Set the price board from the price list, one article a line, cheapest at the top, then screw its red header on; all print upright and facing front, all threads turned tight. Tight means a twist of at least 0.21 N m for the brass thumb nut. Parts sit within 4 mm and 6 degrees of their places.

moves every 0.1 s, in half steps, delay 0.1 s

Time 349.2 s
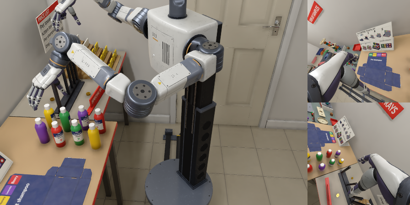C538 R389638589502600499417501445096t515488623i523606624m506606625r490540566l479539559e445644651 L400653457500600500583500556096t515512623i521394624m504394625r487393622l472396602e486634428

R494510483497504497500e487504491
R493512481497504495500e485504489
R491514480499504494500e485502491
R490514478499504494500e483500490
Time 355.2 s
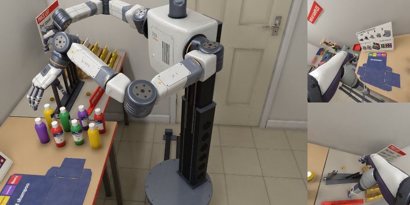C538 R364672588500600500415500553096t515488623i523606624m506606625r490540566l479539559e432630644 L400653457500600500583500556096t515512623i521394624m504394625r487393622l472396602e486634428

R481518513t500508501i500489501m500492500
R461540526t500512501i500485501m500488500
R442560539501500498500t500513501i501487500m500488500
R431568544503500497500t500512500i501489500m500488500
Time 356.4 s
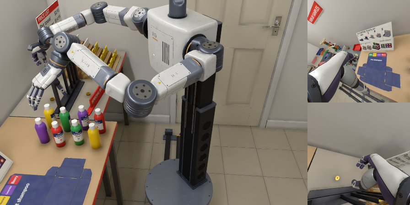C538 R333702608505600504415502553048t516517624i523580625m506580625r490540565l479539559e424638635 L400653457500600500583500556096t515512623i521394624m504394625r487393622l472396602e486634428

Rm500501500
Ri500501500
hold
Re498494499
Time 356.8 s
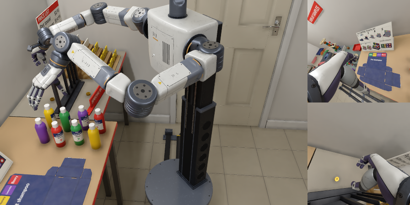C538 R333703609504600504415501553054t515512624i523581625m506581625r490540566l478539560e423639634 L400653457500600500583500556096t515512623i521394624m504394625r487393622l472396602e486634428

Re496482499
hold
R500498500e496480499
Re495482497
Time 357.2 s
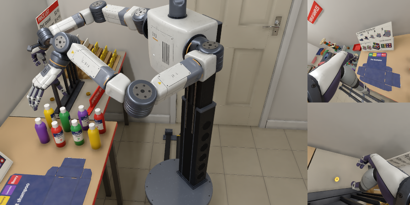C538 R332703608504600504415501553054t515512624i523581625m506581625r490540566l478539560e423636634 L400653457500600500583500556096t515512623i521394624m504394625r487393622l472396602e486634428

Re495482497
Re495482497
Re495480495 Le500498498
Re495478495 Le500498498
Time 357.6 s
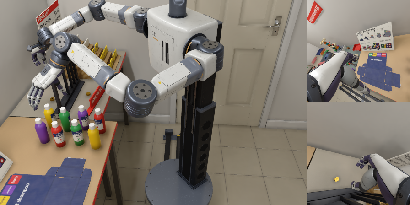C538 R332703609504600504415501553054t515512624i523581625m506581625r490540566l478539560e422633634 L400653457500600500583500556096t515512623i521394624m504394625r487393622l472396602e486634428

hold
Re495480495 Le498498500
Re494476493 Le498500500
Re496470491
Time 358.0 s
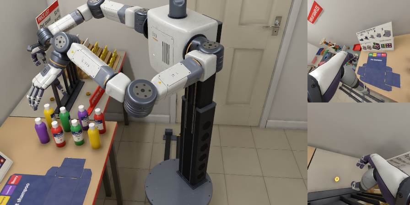C538 R332703609504600504415501553054t515512624i523581625m506581625r490540566l478539560e421629633 L400653457500600500583500556096t515512623i521394624m504394625r487393622l472396602e486634428

Re494478491
R500500498e493476489
Re493472487
Re495472489
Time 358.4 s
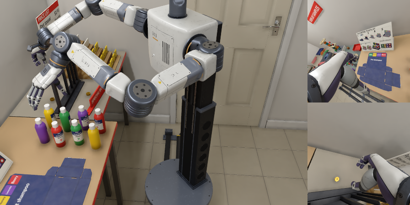C538 R332703608504600504415501553054t515512624i523581625m506581625r490540566l478539560e420624631 L400653457500600500583500556096t515512623i521394624m504394625r487393622l472396602e486634428

hold
hold
R500500500
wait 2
R500524502
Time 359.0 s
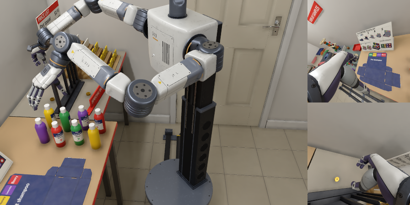C538 R332703608504600504415501553054t515512624i523581625m506581625r490540566l478539560e419621630 L400653457500600500583500556096t515512623i521394624m504394625r487393622l472396602e486634428

R500552502500498500500e492526494
R499582504e486542487
R499598504e483552482 Le500502502
R499604502e483554473
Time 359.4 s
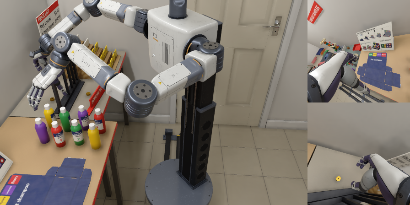C538 R332714609504600504415501552054t515512624i523581625m506581625r490540566l478539560e418625628 L400653457500600500583500556096t515512623i521394624m504394625r487393622l472396602e486634428

R500606502e483560471
R502608500e481564466
R502606500
R502606500
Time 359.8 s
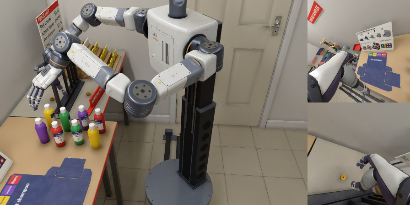C538 R332735609504600504415501553054t515512624i523581625m506581625r490540566l478539560e414636622 L400653457500600500583500556096t515512623i521394624m504394625r487393622l472396602e486634428

R500602500
R500588500
R500566500
R500536500
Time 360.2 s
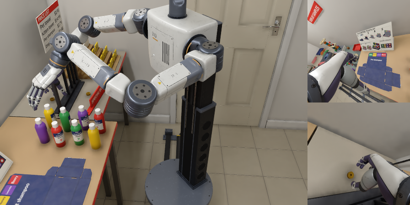C538 R332754609504600504415501553054t515512624i523581625m506581625r490540566l478539560e411649613 L400653457500600500583500556096t515512623i521394624m504394625r487393622l472396602e486634428

hold
R500500500
hold
hold
hold
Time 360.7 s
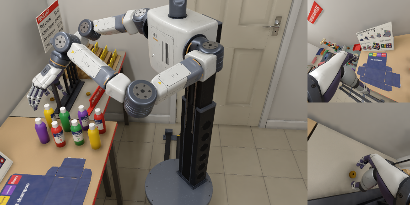C538 R332757609504600504415501552054t515512624i523581625m506581625r490540566l478539560e411652610 L400653457500600500583500556096t515512623i521394624m504394625r487393622l472396602e486634428

R500516500t500505500i500495500m500495500
R498534500500498498500
R500540498t500505500i500495500m500495500
R498534499t500504500i500495500m500495500
R500520500t500504500i500495500m500495500
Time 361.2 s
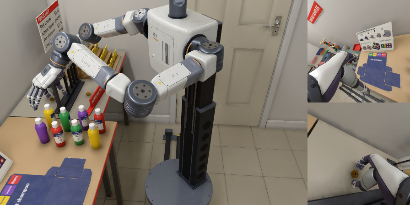C538 R332762609505600504414502552045t515517624i523577625m506576625r490540566l478539560e411657606 L400653457500600500583500556096t515512623i521394624m504394625r487393622l472396602e486634428

Rt500504500i500495500m500495500
Rt500504500i500495500m500495500
Rt500504500i500495500m500495500
Rt500504500i500495500m500495500
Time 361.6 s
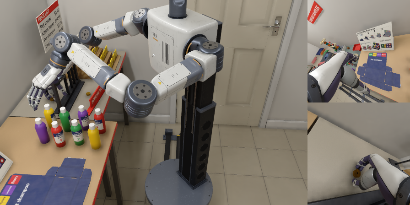C538 R332764609504600504414502552034t515521624i524571625m506570625r490540566l478539560e411659605 L400653457500600500583500556096t515512623i521394624m504394625r487393622l472396602e486634428

Rt499504500i500495500m500495500
Rt499504500i500494500m500495500
Rt500505500i500494500m500495500
Rt500505500i500494500m500495500
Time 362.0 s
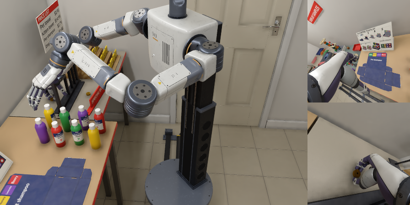C538 R332764609504600504414502552023t515526624i524565626m506564625r490540566l478539560e411659605 L400653457500600500583500556096t515512623i521394624m504394625r487393622l472396602e486634428

Rt500502500i500498500m500499500
Rt501511497i499494498m500496498r500500499l500500499
Rt502521493i498490496m500492496r500500497l501500497
Rt503527490i498486495m500489494
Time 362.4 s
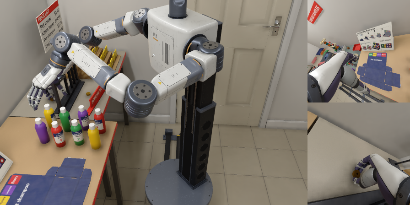C538 R332764609504600504414502552020t515527625i524563626m506562626r490540566l478539560e411659605 L400653457500600500583500556096t515512623i521394624m504394625r487393622l472396602e486634428

Rt503525491r500500497l501501497
Rt503525491i498485495m499488495r500500497l501501497
R500492500r500500497
R500474498r500500497l500500498e493470512
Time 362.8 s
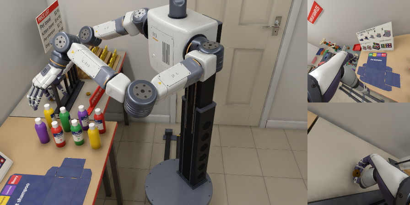C538 R332764609504600504414502552018t515529624i525563626m506561625r490540562l479540556e411659605 L400653457500600500583500556096t515512623i521394624m504394625r487393622l472396602e486634428

R498442500
R499412502r500501497l500500498
R500390502
R500380500500500500500
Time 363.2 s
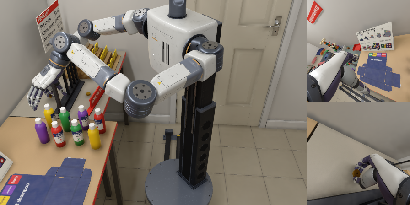C538 R332755609505600504414502552017t515529624i525563626m506560625r491540559l479540553e410650611 L400653457500600500583500556096t515512623i521394624m504394625r487393622l472396602e486634428

R502376500t504525491i496484495r499501498l500501499
R504378499e524436556
R517382496500504500500e531446556
R539392490500510500500i498484494r500502499l500501499
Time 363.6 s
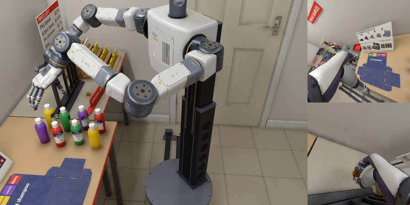C538 R332731609504600504414501552018t515529624i524563626m506560625r490541557l479541552e415636624 L400653458500600500583500556096t515512623i521394624m504394625r487393622l472396602e486634428

R560400485500516500500
R570404482500518498500
R578408481500518498500
R581412480500520498500
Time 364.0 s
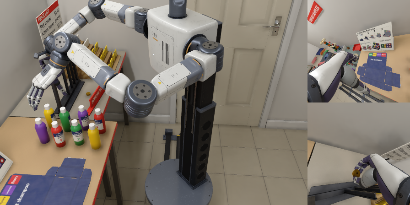C538 R342710606504600504419501559017t515529624i525563626m506560625r490543556l478542551e423630635 L400653457500600500583500556096t515512623i521394624m504394625r487393622l472396602e486634428

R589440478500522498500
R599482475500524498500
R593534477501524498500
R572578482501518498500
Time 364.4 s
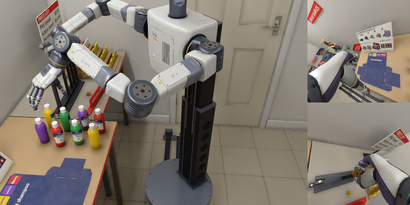C538 R360698602505600503429501570017t515529624i525563626m506560625r490543556l478542551e431630643 L400653457500600500583500556096t515512623i521394624m504394625r487393622l472396602e486634428

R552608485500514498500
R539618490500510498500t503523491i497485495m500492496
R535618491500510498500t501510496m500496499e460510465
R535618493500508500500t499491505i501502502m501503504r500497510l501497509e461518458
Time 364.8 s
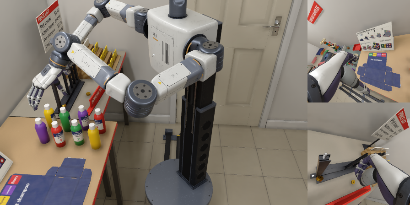C538 R372716599505600503437501577000t516545619i523553623m505551621r490543556l478542551e428632640 L400653457500600500583500556096t515512623i521394624m504394625r487393622l472396602e486634428

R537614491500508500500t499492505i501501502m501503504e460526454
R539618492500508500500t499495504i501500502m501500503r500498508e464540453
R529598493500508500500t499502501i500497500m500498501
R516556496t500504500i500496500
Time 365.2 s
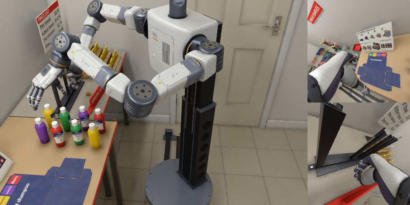C538 R379739597506600503441501581001t515538624i524555625m507553625r490540565l479539559e420637631 L400653457500600500583500556096t515512623i521394624m504394625r487393622l472396602e486634428

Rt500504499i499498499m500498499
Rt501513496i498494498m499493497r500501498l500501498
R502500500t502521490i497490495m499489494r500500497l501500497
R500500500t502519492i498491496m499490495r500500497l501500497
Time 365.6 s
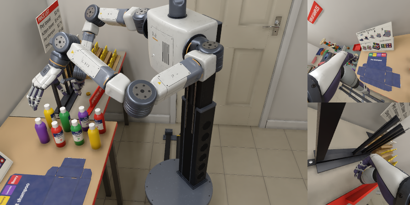C538 R381746597506600503443501582000t515542624i523551625m506550625r490540565l479539559e418640628 L400653457500600500583500556096t515512623i521394624m504394625r487393622l472396602e486634428

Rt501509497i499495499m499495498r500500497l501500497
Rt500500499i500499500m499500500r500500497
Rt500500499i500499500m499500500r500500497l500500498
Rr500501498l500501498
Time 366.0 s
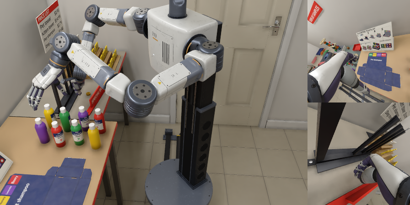C538 R381746597506600503443501582000t515543624i523551625m506549625r490540561l479539555e418640628 L400653457500600500583500556096t515512623i521394624m504394625r487393622l472396602e486634428

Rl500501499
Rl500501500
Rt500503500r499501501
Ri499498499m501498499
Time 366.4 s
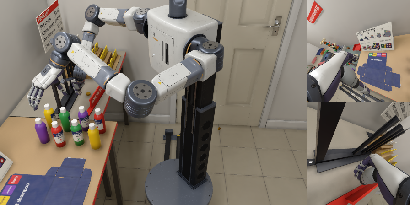C538 R381746597506600503443501582000t515542623i524551625m506550625r490541559l479540554e418640628 L400653457500600500583500556096t515512623i521394624m504394625r487393622l472396602e486634428

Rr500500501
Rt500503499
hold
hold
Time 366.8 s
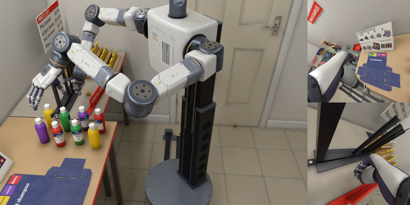C538 R381746597506600503443501582000t515542624i523551625m507550625r490541560l479540554e418640628 L400653457500600500583500556096t515512623i521394624m504394625r487393622l472396602e486634428

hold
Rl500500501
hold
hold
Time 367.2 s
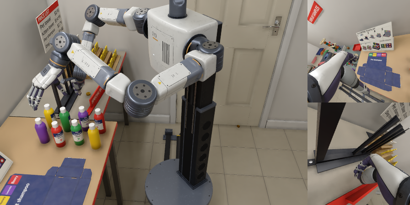C538 R381746597506600503443501582000t515542624i523551625m507550625r490541561l479540555e418640628 L400653457500600500583500556096t515512623i521394624m504394625r487393622l472396602e486634428

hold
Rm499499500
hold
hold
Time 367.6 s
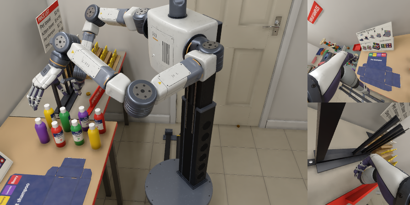C538 R381746597506600503443501582000t515542624i523551625m506550625r490541561l478540555e418640628 L400653457500600500583500556096t515512623i521394624m504394625r487393622l472396602e486634428

R500468500i500499500 L512508516
R502434500500498500500t500496500i501505501m501505500r500500501 L527514532e505502495
R504408499498488500500t500483502i503519502m501515501r500500502l501499502 L536520545e506492492
R510408500496478499500t500472501i501529501m500525501r500501503l500499504 L538520546e508480490
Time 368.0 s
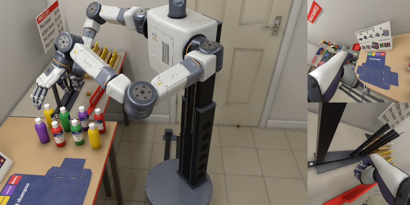C538 R381738597506600503442501581000t515540624i524554626m506552625r490541561l478540555e420638631 L403655461500600500583500556096t515512623i521394624m504394625r487393622l472396602e486635428

R514428497496468499500t500476500i500519499m500526500r500500503l500499504 L539522548e508478490
R514458497495462497500i498513498l500500502 L538522546e501488498
R513478495495458497500i499505499 L536522547e501484498
R513482495495456497500r500499501 L536522547e498484500
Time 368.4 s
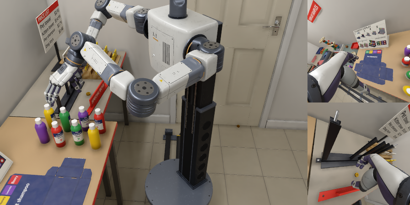C538 R384726596507600501425504566051t515514624i524579625m507580626r490541564l479539559e430633642 L411659471500600500582500557096t515512623i521394624m504394625r487393622l472396602e487632426

R515482494493456498500 L536522547e496484501
R516480496493458498500r500499501e533498523 L538520546e495480505
R516480496493458498500e549492533 L536518545e491482506
R516482496493460498500e551496531 L530518538e492494508
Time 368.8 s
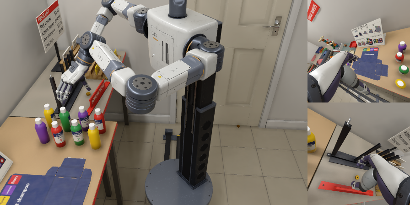C538 R387722595508600500409508542054t515513624i524581625m507582626r490540566l479539559e439631648 L418663480500600500583500556096t515512623i521394624m504394625r487393622l472396602e487628426

R514484497493464498500e548500527 L518514524
R509486496496472499500
R505494497498484499500
L500500498
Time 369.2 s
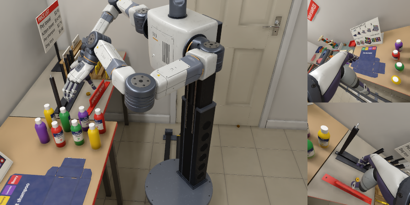C538 R389719594510599498402510519054t515513624i524581625m507582626r490540566l479539559e447630654 L421666484500600500583500556096t515512623i521394624m504394625r487393622l472396602e486628428

R500500500500498500500
hold
hold
B500500499
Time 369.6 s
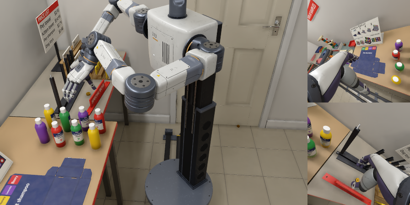C538 R389719594510599498402510518054t515513624i524581625m507582626r490540566l479539559e448630654 L421666484500600500583500556096t515512623i521394624m504394625r487393622l472396602e486628428

B500500495
B499499490
B499499485
B499498480
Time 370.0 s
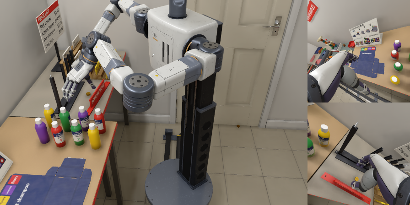C538 R390719597510599498403510520054t515513624i524581625m507582625r490540566l479539559e450630655 L420666486500600500584500555096t515512623i521394624m504394625r487393622l472396602e484628428

B498498475
B497497470
B498496465
B497496461
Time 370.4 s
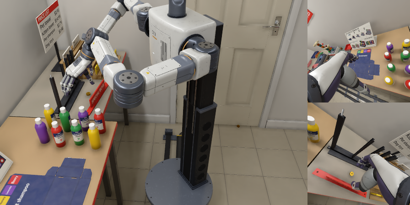C538 R395719610510599497404510527054t515513624i524581625m507582626r490540566l479539559e459630662 L416666497500600500588500548096t515512623i521394624m504394625r487393622l472396602e477628433

B496496456
R500500500 B497494451
B497493447
B496492443
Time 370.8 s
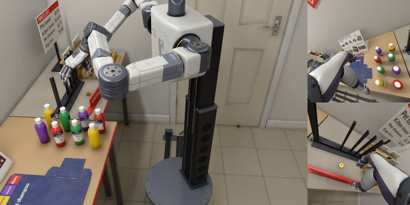C538 R406719630509599496409510540054t515513624i524581625m507582626r490540566l479539559e475630673 L412665515500600500593500536096t515512623i521394624m504394625r487393622l472396602e463628444

B495491439
B495490436
B496488431
B497487428
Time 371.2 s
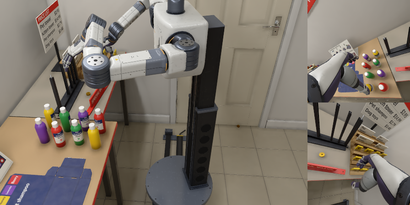C538 R424719656508599494418510556054t515513624i524581625m507582626r490540566l479539559e499630685 L409666542500600500598500518096t515512623i521394624m504394625r487393622l472396602e447628462

B496486425
B497485424
B498484421
B498483418
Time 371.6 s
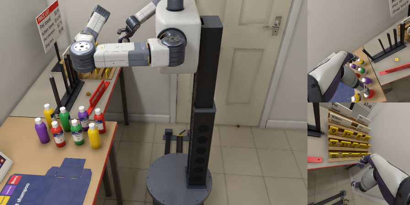C538 R451719684507599493432510573054t515513624i524581625m507582625r490540566l479539559e530630696 L410666577500600500600500496096t515512623i521394624m504394625r487393622l472396602e430628489

B499482417
B501481416
B503480413
B504480412
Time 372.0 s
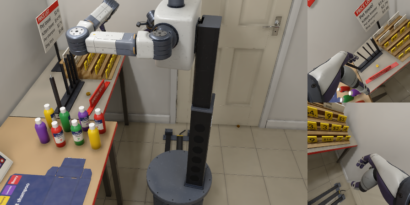C538 R486719708505599491452510587054t515513624i524581625m507582626r490540566l479539559e565630700 L420665614500600500596500471096t515512623i521394624m504394625r487393622l472396602e418628524

B504480411
B505480412
B507481411
B509482412
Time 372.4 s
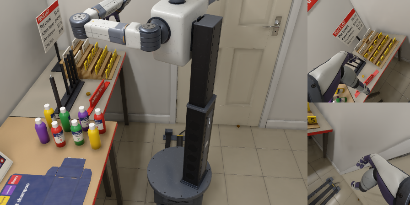C538 R527719725502599490477510597054t515513624i524581625m507582626r490540566l479539559e601630696 L439666651500600500585500447096t515512623i521394624m504394625r487393622l472396602e413628564

B510482413
B511483413
B511484415
B511486417
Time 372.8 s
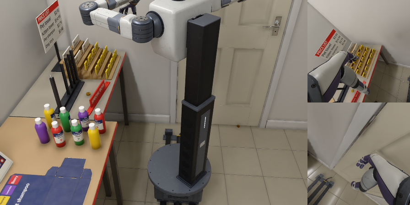C538 R567719730500599490503510599054t515513624i524581625m507582625r490540566l479539559e632630683 L462666682500600500568500427096t515512623i521394624m504394625r487393622l472396602e416628605

B512487418
B512489419
B512490422
B512491424
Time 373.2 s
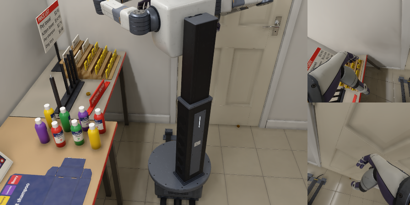C538 R603719726497599490526510596054t515513624i524581625m507582625r490540566l479539559e655630664 L490666704500600500549500413096t515512623i521394624m504394625r487393622l472396602e426628640

B512492427
B511494431
B510495434
B509496438
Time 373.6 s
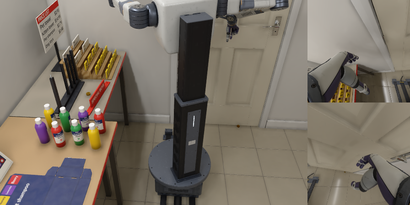C538 R631719715495599491546510588054t515513624i524581625m507582626r490540566l479539559e669630643 L516666717500600500529500404096t515512623i521394624m504394625r487393622l472396602e441628669

B509497441
B508498446
B507498450
B506498454
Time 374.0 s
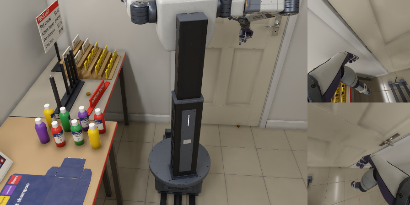C538 R650719700494599492561510579054t515513624i524581625m507582626r490540566l479539559e676630623 L538666723500600500512500401096t515512623i521394624m504394625r487393622l472396602e456628689

B505499459
B504499463
B504499467
B503500472
